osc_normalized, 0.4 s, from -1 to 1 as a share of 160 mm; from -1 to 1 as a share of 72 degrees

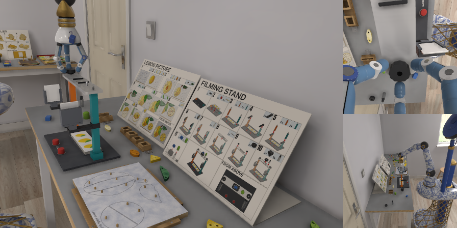R 419 -174 268, 0 1 -100, -83 56 0, 39, tips 0 -28 146, 24 14 146, -24 14 146. Base. Camera 167 -1270 476, 51 79 -33, 85 -53 4

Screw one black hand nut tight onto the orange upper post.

[0.000, 0.003, 0.000, 0.000, 0.000, 0.000, 0.57, 0.000, 0.025, 0.000, -0.021, -0.010, 0.000, 0.025, -0.013, 0.000, 0.000, 0.000, 0.000]
